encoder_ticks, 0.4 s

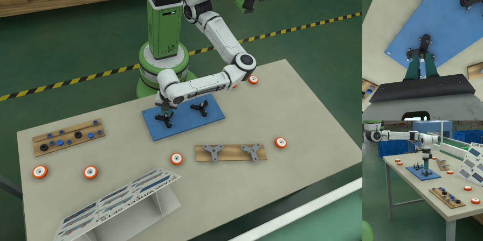R joints -13 84 88 102 -84 -93 -55, 678 -282 73, 0 0 -100, 56 83 0, 19. Torso joints 344. Base. Camera 1261 -540 1041, -45 27 -85, 39 92 8
1897,2998,3054,3210,1091,992,1424,19,344,0,0,2048

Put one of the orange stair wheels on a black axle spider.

1927,3040,3027,3033,1058,980,1591,59,345,0,0,2048
